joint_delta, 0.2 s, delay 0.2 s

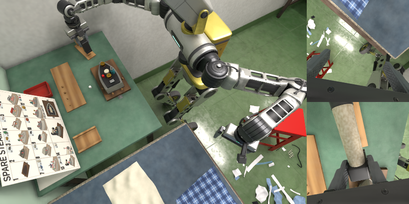R joints 90 49 -78 76 -93 102 96, 521 -326 128, 0 0 -100, -94 -34 0, 37. L joints 90 144 -71 133 -77 104 -155, 90 478 146, 0 0 -100, 57 -82 0, 110. Torso joints 371. Base. Camera 428 502 863, -15 -40 -90, -92 39 -1

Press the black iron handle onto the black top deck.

R571430474586569533712490 L500500500500500500500500 B500500500
